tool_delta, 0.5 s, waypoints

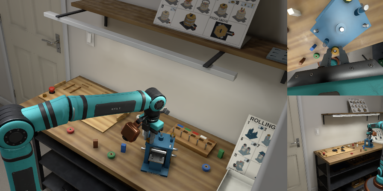R 102 850 974, 1 100 0, 75 -1 -67, 24. Base. Camera 1014, 5 53 85, 100 -9 0

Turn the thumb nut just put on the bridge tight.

R500500500501500410515 B500500500
